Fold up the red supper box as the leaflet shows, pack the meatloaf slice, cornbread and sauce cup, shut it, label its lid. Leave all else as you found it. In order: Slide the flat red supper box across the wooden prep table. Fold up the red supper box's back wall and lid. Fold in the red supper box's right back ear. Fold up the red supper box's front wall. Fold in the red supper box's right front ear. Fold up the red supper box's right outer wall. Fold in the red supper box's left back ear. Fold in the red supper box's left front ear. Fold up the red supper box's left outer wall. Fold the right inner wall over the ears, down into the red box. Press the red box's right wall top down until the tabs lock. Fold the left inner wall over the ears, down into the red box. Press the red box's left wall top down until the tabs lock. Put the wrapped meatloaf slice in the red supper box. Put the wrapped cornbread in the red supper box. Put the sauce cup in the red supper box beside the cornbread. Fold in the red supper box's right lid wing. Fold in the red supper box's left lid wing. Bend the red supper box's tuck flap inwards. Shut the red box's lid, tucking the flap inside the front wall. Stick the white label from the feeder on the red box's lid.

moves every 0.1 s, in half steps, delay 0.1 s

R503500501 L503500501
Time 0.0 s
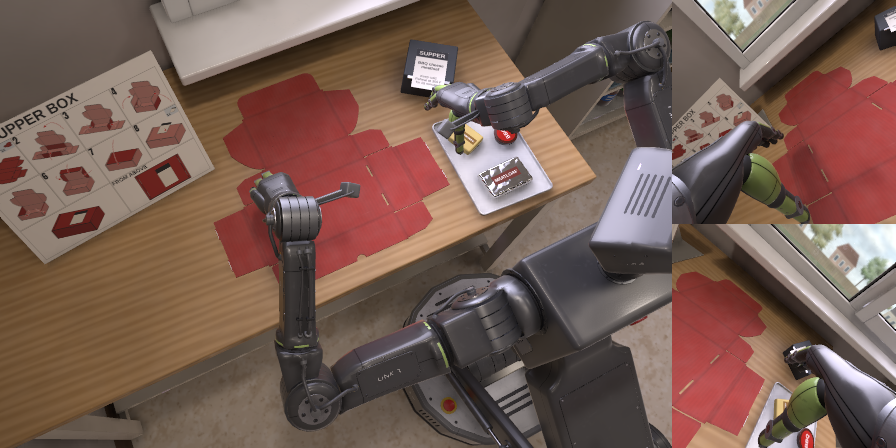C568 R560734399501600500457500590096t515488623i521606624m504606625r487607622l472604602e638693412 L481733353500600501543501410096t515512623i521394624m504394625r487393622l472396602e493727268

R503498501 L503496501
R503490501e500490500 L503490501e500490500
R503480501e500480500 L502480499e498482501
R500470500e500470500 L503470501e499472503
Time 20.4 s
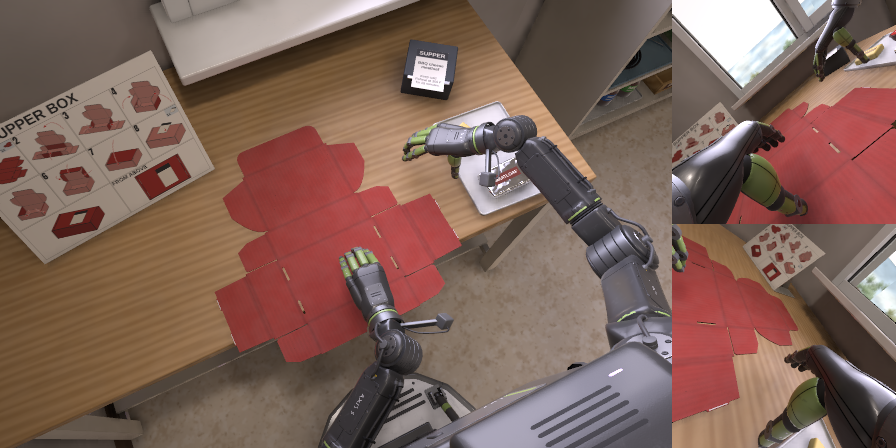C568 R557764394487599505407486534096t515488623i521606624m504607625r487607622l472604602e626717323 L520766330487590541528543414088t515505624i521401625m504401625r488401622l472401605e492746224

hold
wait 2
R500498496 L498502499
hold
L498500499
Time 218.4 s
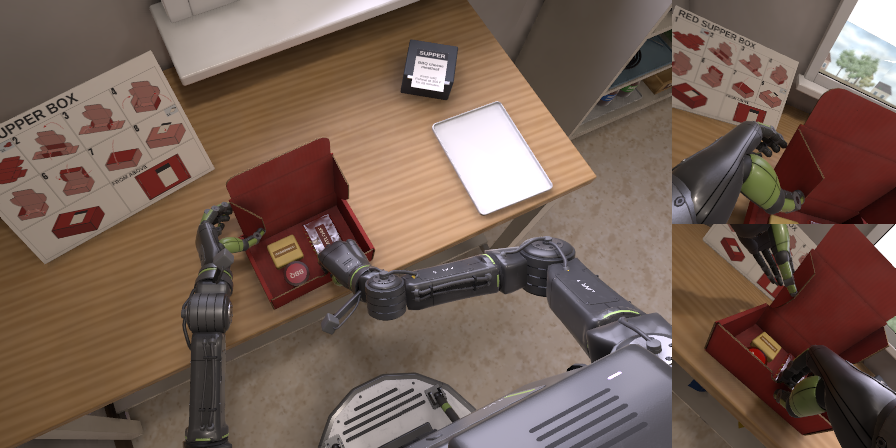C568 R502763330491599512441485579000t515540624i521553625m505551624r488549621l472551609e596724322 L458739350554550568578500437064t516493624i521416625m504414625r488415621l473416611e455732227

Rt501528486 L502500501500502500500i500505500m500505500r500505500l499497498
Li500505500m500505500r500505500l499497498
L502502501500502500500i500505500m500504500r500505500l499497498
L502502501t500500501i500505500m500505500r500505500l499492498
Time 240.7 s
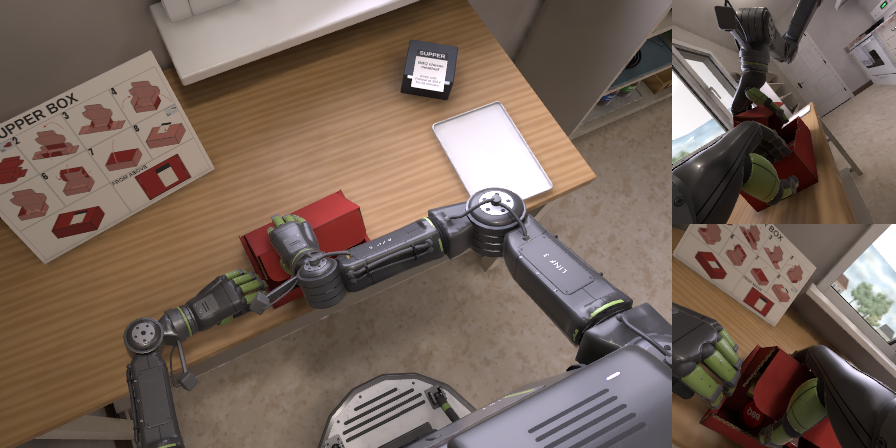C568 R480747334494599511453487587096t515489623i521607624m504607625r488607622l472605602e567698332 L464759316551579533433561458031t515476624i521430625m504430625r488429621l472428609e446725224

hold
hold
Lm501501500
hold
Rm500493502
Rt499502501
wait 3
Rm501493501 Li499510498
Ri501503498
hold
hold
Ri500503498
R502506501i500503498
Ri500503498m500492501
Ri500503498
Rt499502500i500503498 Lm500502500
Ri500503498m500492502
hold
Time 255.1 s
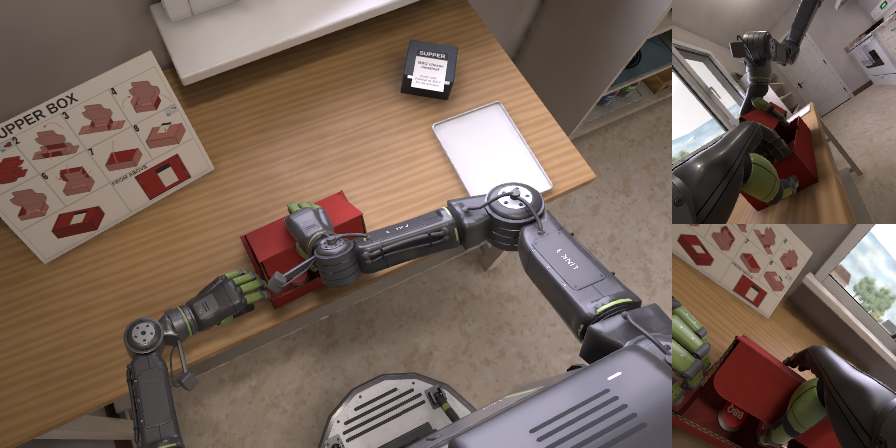C568 R486751342495599509454490588096t515490623i521599626m504606626r488607622l472605602e575699335 L464759316551580532433561458031t515476624i521430625m504430625r488429621l472428609e446725224

R501508498497500496500i501498500
Ri501500500
Ri501501500 Lm500501499
Rt501502500i501502499
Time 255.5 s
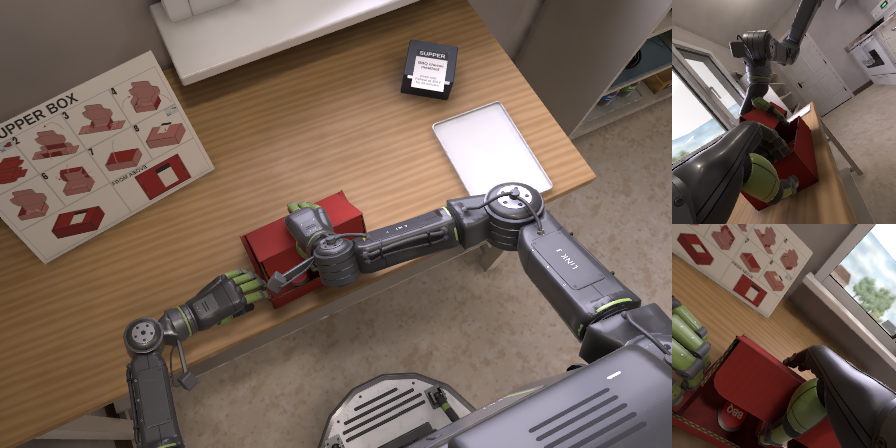C568 R487751342495599509454490588096t516490623i521600626m504606626r488607622l472605602e575699335 L464759316551580533433561458031t515476624i522430625m504430625r488429621l472428609e446725224

R500508500i500502499
Ri500502499 Lm500501500
Rt500501500
Ri500503499
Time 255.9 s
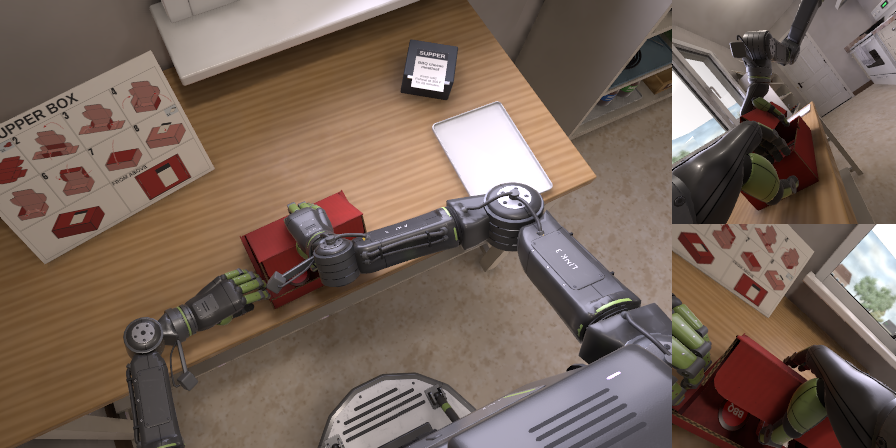C568 R487751342496600508454491588096t516491623i521602626m504606626r488607622l472605602e575699335 L464760316551580533433561458031t515476624i522430625m504431625r488429621l472428609e446725224

Ri500504499 Li499509498m500499500
Ri501504499
Ri501504499
hold
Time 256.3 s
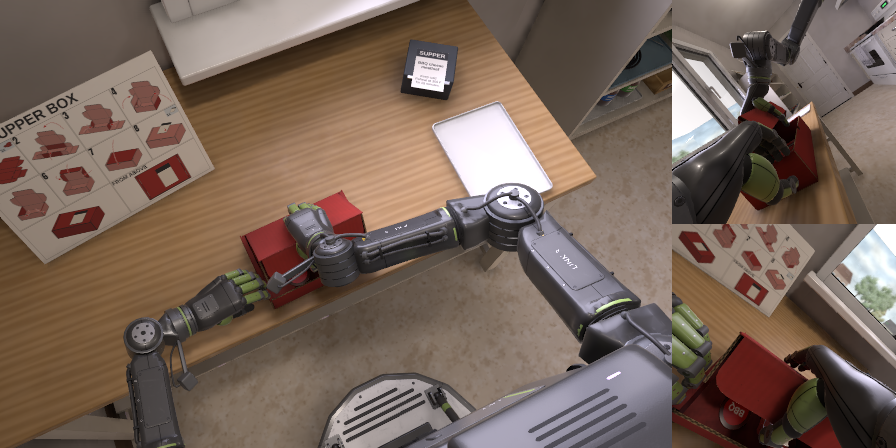C568 R487751342496600508454491588096t516491623i522606624m504607625r488607622l472605602e575699335 L464760316551580532433561458031t515476624i521429625m504430625r488429621l472428609e446725224

Li500510498
Ri499500500
R503500504498496499500
R507496503496484498500i499499501m499499500 Li500511498
R513492506493474497500
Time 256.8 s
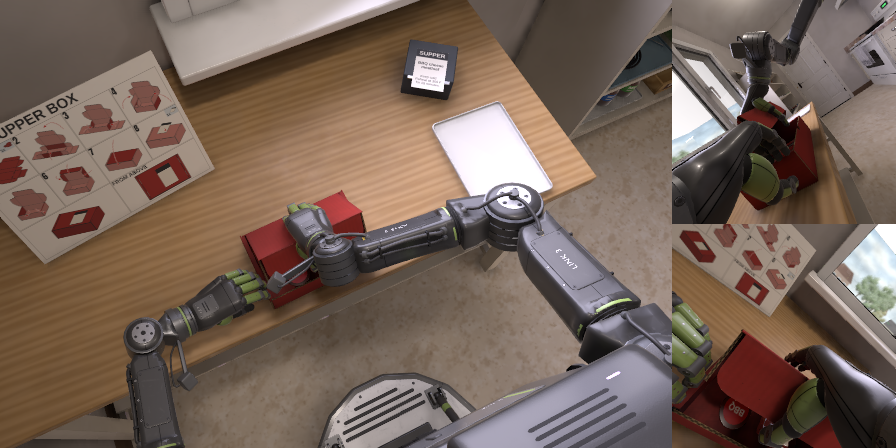C568 R487751342497600506449493586096t516491623i521608623m504608625r488607622l472605602e576699335 L464760316551580532433561458031t515476624i521429625m504430625r488429621l472428609e446725224

R513490506488472492500i500498501
R511488505485474489500
R511486505484474488500i501496501e511470514
R510486502485476489500t498501500i501494502m501497500 Li499512498
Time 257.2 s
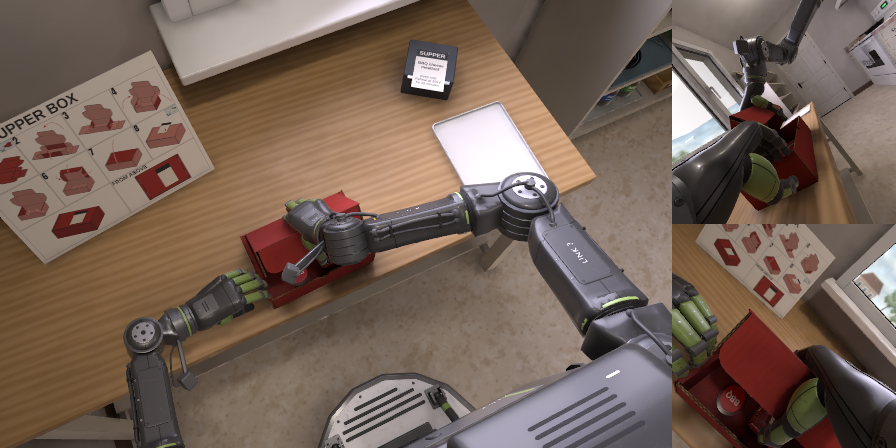C568 R489749343502600498435503576096t517491623i520610622m503609625r488607622l472605602e581694339 L464760316551580532433561458031t515476624i521429625m504430625r488429621l472428609e446725224

R504490500i501492503m501496501
R502498496496496498500m501496501
Ri501490504m501496501 Li499512498
R502500496t497501501
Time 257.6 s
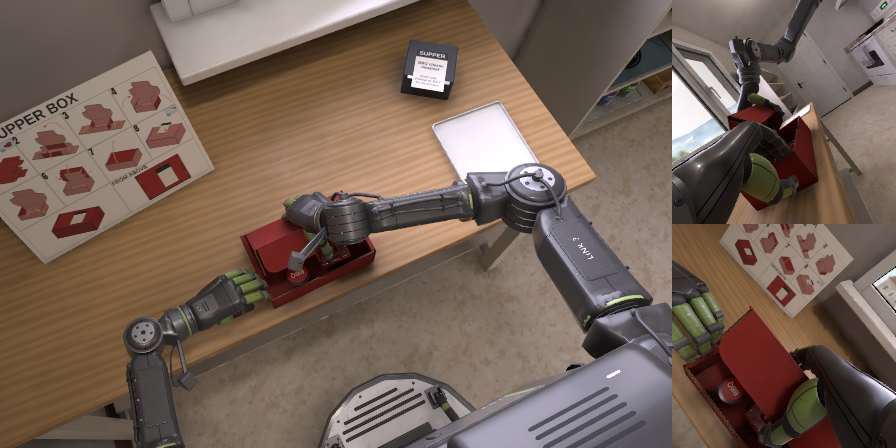C568 R490747344506600494430509570096t516491622i521610622m504608625r488607622l472605602e581692339 L464760316551579532433561458031t515476624i521430626m504430625r488429621l472428609e446725224

Ri501489504m501496501
Ri501489504
Ri501488504m501496500
Rt498504501
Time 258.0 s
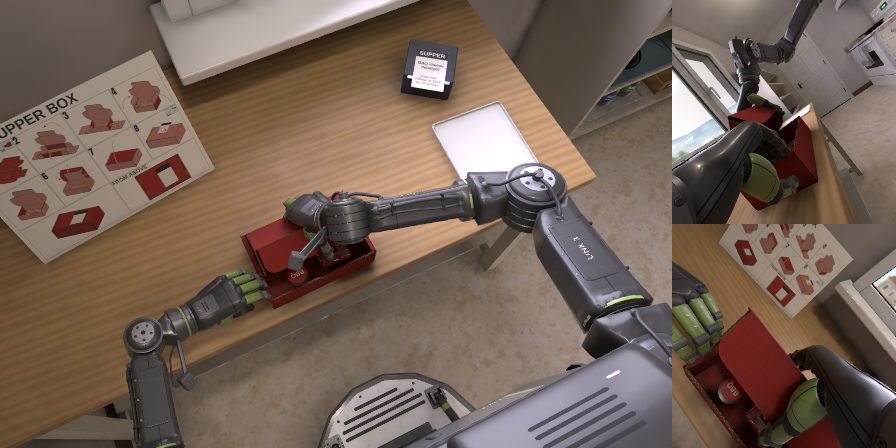C568 R490747344506600494430509571096t515489623i521608623m504606626r488607622l472605602e581692339 L464759316552579532433561458031t515476624i521430626m504430625r488429621l472428609e446725224

Rt498504500i501488504
Li500512497
Ri502488504m500499501
Ri502488504
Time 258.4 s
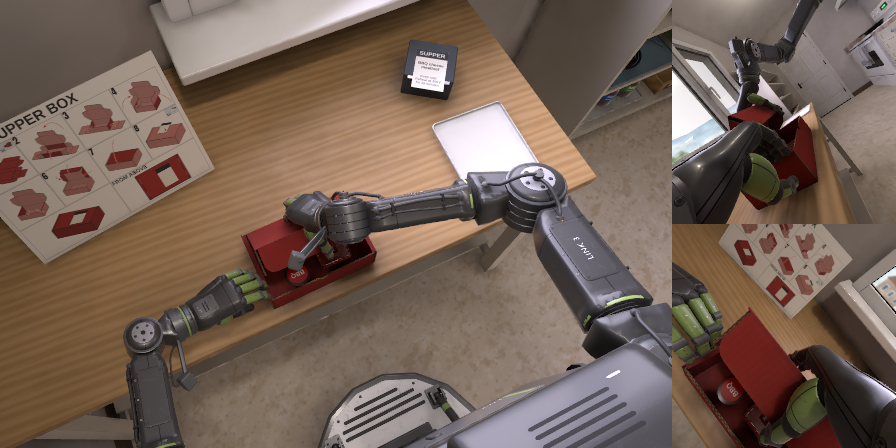C568 R490747344506600494430508571096t515491623i521607624m504605626r488607622l472605602e581692339 L464759316551579532433561458031t515476624i521430626m504430625r488429621l472428609e446725225

hold
Ri502488504
Rm500500499
Ri502487504
Rm500501500
hold
hold
Rm500501500
Li499512496
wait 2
Li500512497m500500501
Ri503487504
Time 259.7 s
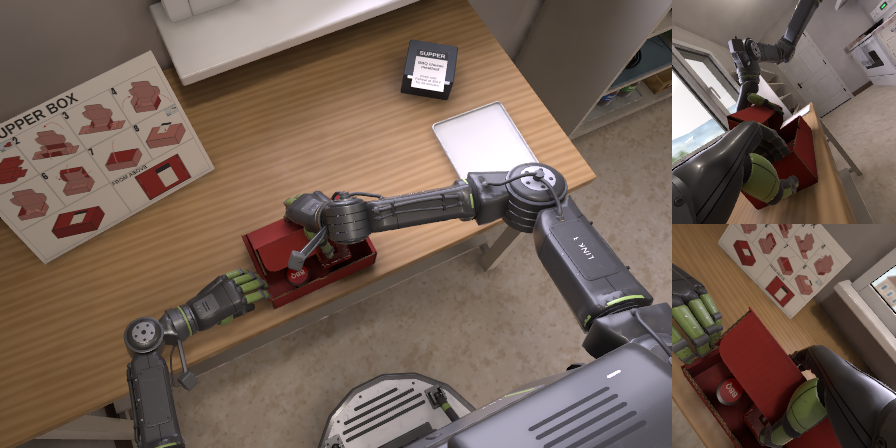C568 R490747344506600494430508571096t516490622i521606624m504606625r488607622l472605602e581692339 L464759316551579532433561458031t515476624i521430625m504429626r488429621l472428609e446725225

hold
Li500512498
Ri502486504
hold
Lm500501500
hold
hold
Li499512498
Lm500502500
hold
Li499512497
Lm500502499
hold
hold
Ri503486504
hold
hold
hold
Li500511497
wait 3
Ri502487503
hold
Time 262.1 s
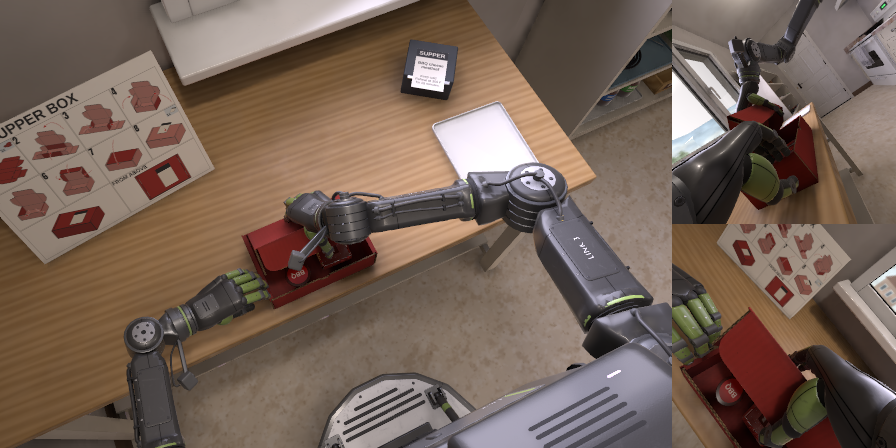C568 R490747344506600495430508571096t516490622i521606624m504606625r488607622l472605602e581692339 L464759316551579532433561458031t515476624i521431625m504430625r488429621l472428609e446725225

hold
R505494485501508503500
R508486477506520505500 Li499510498
R509480476505524504500 Lm501501500
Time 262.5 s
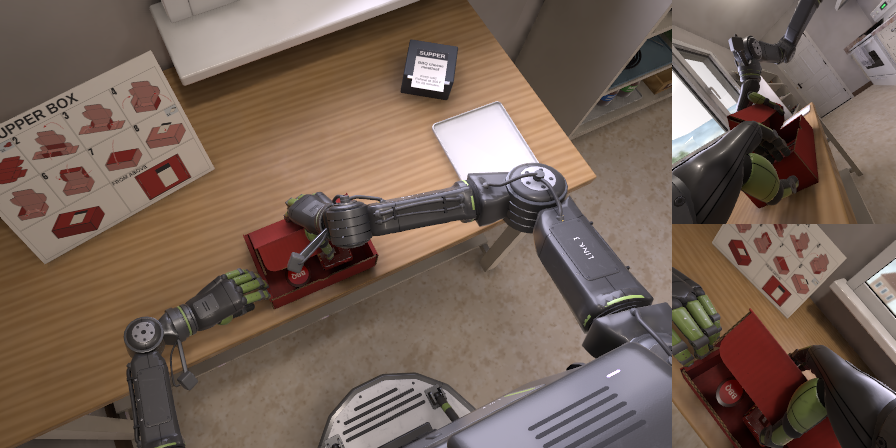C568 R491745343503600497436505577096t514491622i522604625m504606625r488607622l472605602e581692339 L464759316551579532433561458030t515476624i521431625m504430625r488429621l472428609e446725225

R509478476501524503500
R510474474498522499500i500491503 Lm500499500
R509470471494520495500
R505468469490518493500t501501501i499493502 Li500511498
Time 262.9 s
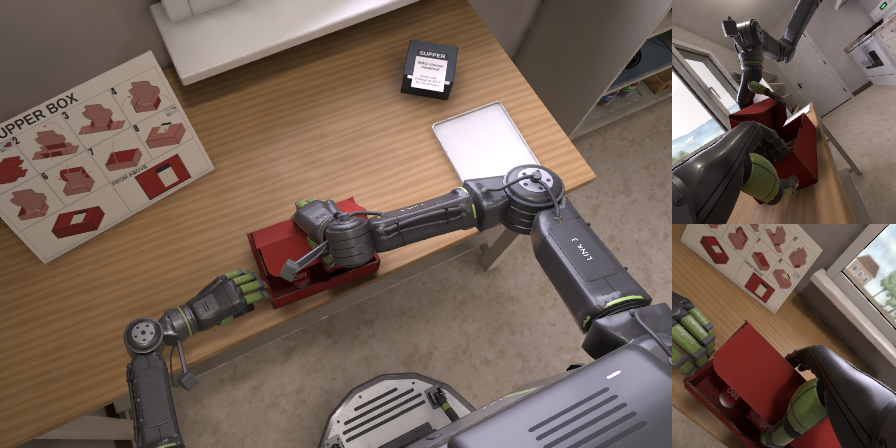C568 R493740338503600495450505586096t513491622i523602625m504606625r488607622l472605602e579692339 L464759316551579532433561458031t515476624i520430625m504431625r488429621l472428609e446725224

R505472471487514494500t502501501i499493502
R506492472485508493500i498495502e486492498
R509512476486504491500t502501500i499497501
R507514485t501499500i499498500
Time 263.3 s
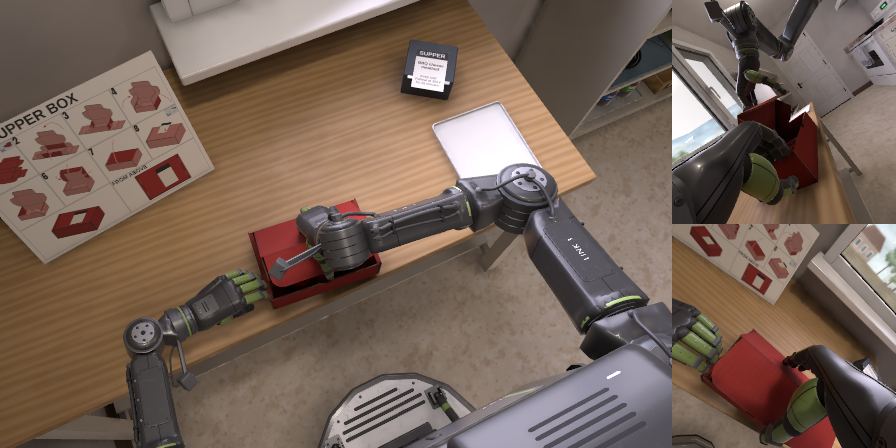C568 R495737332507599486457516589096t515492623i522599626m504606625r488607622l472605602e576691338 L464760316551579532433561458031t515476624i521430626m504430625r488429621l472428609e446725225

R504506495496500498500t500496500i499500500
R503502499t500497500i499501500 Li500512497
Rt500498500i499501500
Ri499501500
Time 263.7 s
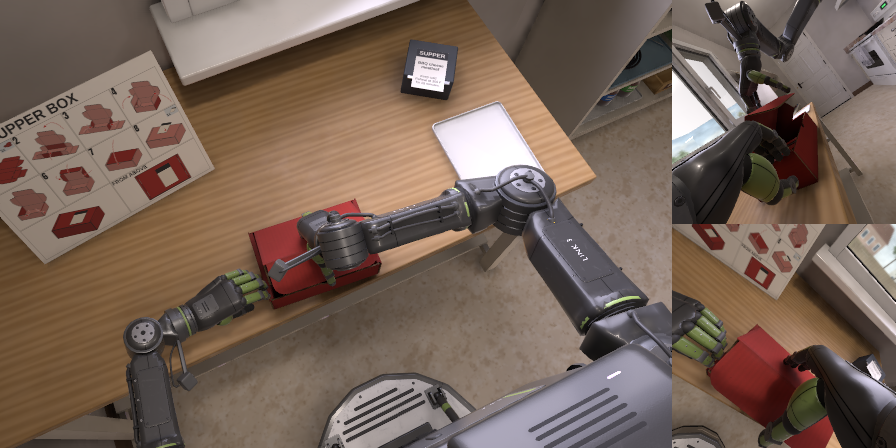C568 R495738331507599485457517589096t515488623i521603625m504606625r488607622l472605602e576691338 L464759316551579532433561458031t515476624i521430625m504430625r488429621l472428609e446725225

Ri499502499
Rt500505501i499500500m500498500r500497500l500498501
R502502496500502500500t500512502i500501500m500488500r500488500l501491505
R501504494502504501500t500513501r500488500
R500506496502506501500t500506500m500495500r500489500
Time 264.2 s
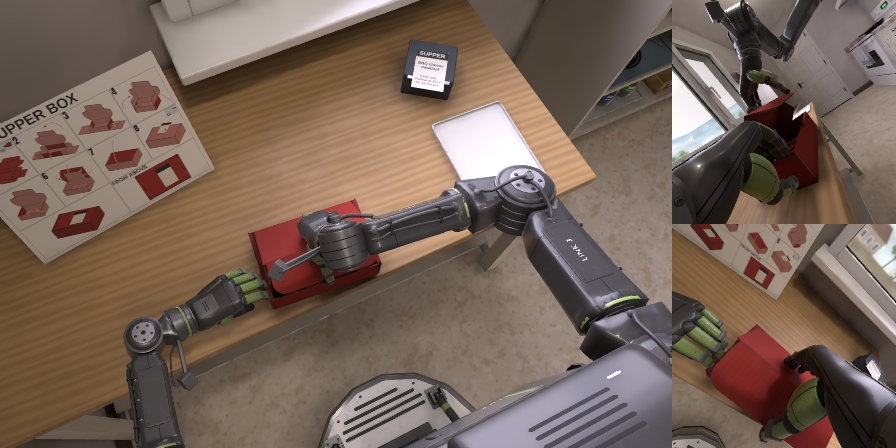C568 R495738331507599486459516590086t515500625i521603625m504599625r488596622l473597606e576691338 L464759316551579532433561458031t515476624i521430625m504430625r488429621l472428609e446725225

R499506497502506501500t500503500m500503500r500495500l500498501
R498506499504506502500m500499500r500502500l500501500
R496508498504506502500t500507501i500497501m500497500r500503500 Li499512497
R496506498502508501500
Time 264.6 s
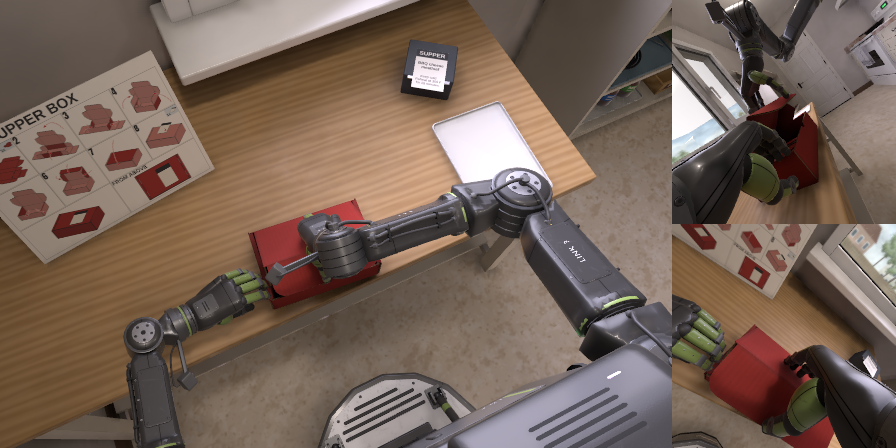C568 R494739331505599488463513592085t515502625i520602625m504600625r488595622l473596607e574692337 L464759316551579532433561458031t515476624i521430625m504430625r488429621l472428609e446725225

R497506501502508501500
R499506502504504502500m500497501r500499500
R499508502t500503500
R499508502502500501500m500498500l500501500
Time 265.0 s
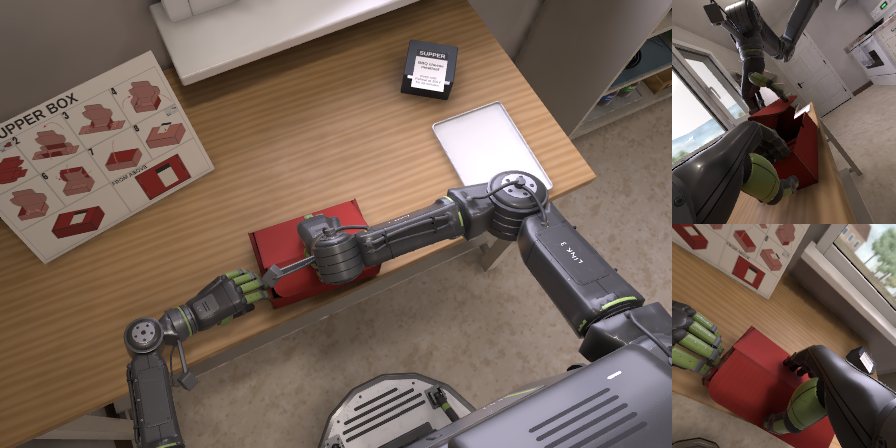C568 R494740331504599489466511593079t515505625i520600626m504597625r488595622l473595607e574693337 L464759316551579532433561458031t515476624i521430625m504430625r488429621l472428609e446725225

R501508503504500502500
Ri500499500
Rt501503500m500499500 Li500511498
Ri500499500m500498500l500499500
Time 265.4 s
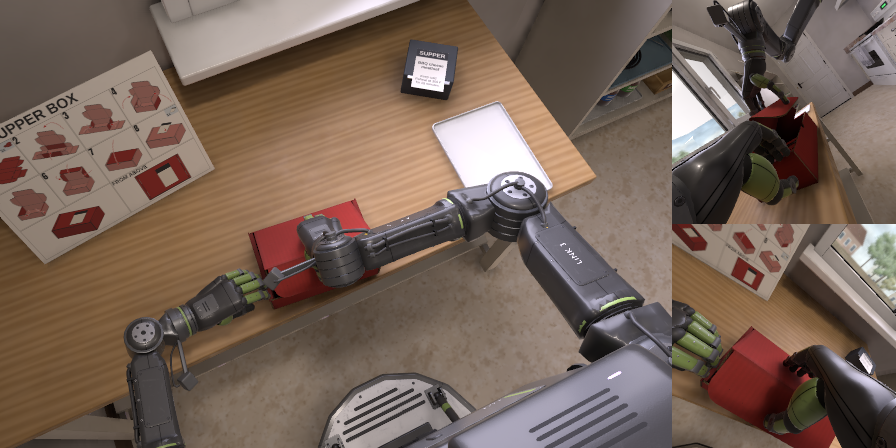C568 R494741331503600491466509593077t515506625i520599626m504596625r488595622l473596606e574693337 L464759316551579532433561458031t515476624i521430625m504430625r488429621l472428609e446725225

Rt501504499i500499500l500499501
Rt500504500i500498501
R503506499505500503500t500504500m500497501l500499501
R502512496519500507500t500504500i500496500m500496500l500497501
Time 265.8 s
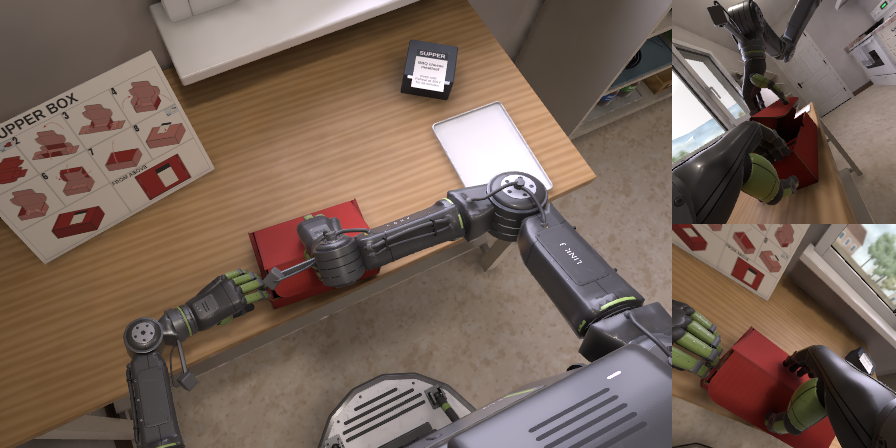C568 R494741331502600493466507594074t515508625i520598627m504596625r488595622l473595607e574694336 L464760316551579532433561458031t515476624i521430625m504430625r488429621l472428609e446725225

R502514496526500510500t500504500
R501514498526500510500t500504500m500498500 Li499512497
R502512501524500509500t500504500i500499500m500497501l499501500
R500512500524500509500t500505500i500499500e495504497
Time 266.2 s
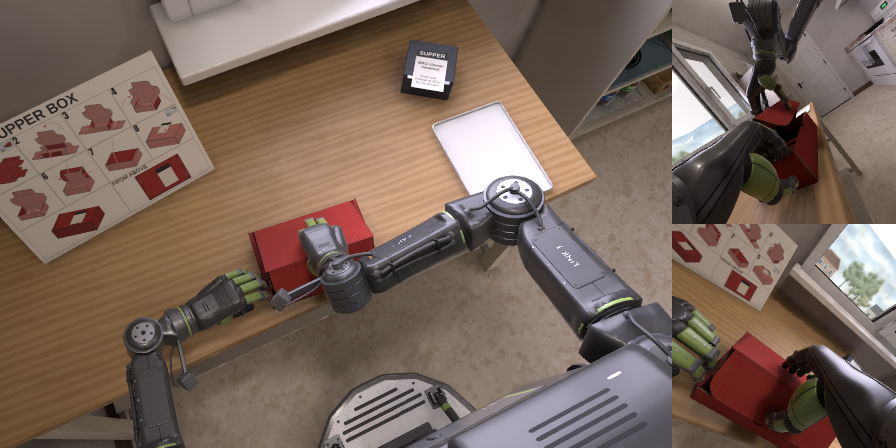C568 R494744331495599514466485593068t515510625i520594626m504591626r488595622l473590609e574696336 L464759316551579532433561458031t515476624i521430625m504430625r488429621l472428609e446725225

R500512500523500508500i500498500m500498500l499502500
R502510501521500507500m500498500l500499500
R502508501517500506500t500504500i501498500 Li500512498
R501506503514500504500t500505500m500498500
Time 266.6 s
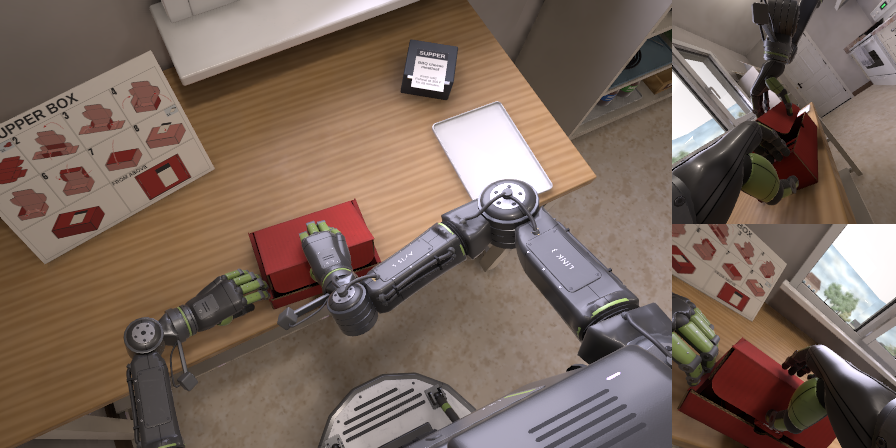C568 R493746332490596526467472590064t515512625i521592626m504589626r488595622l473589609e572697335 L464759316551579532433561458031t515476624i520430625m504430625r488429621l472428609e446725224

R500504504510500502500i500498500l500499500
Rm500498499
Rt500505499l500499500 Li500512497
R502500501i500499500m500498500l500499500 L502500501500500500500
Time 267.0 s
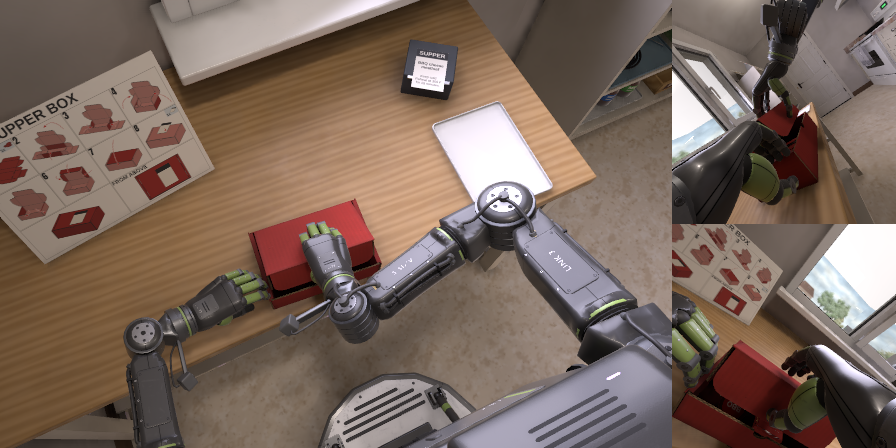C568 R493746332489595530467468589060t515514625i521590626m504587625r488595622l473588609e572698334 L464759316551579532433561458031t515476624i521430626m504430625r488429621l472428609e446725224

Ri500498499l500499500
Rt500504500i500498499m500498500l500498500 L500504500
Rt500504500i500498500m500497500l500498500 Li500494501
Rt500505500i500498500m500496500l500497500 Li500490502
